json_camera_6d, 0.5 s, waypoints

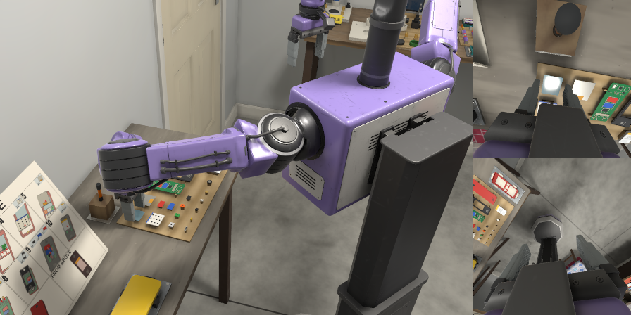R 199 -289 1386, -3 80 61, 82 -33 47, 94. L -281 144 1329, -3 80 61, 30 -57 76, 48. Base. Camera 962, 3 -80 -61
{"right": {"position": [0.199, -0.289, 1.386], "rotation": [-0.574, -0.507, 0.643, 0.819, -0.331, 0.469], "gripper": 0.094}, "left": {"position": [-0.281, 0.144, 1.329], "rotation": [-0.954, -0.200, 0.222, 0.297, -0.573, 0.764], "gripper": 0.048}, "base": [0.000, 0.000, 0.000]}

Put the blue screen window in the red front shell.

{"right": {"position": [0.199, -0.289, 1.386], "rotation": [-0.574, -0.508, 0.643, 0.819, -0.331, 0.469], "gripper": 0.094}, "left": {"position": [-0.281, 0.150, 1.334], "rotation": [-0.952, -0.204, 0.228, 0.304, -0.573, 0.761], "gripper": 0.045}, "base": [0.000, 0.000, 0.000]}
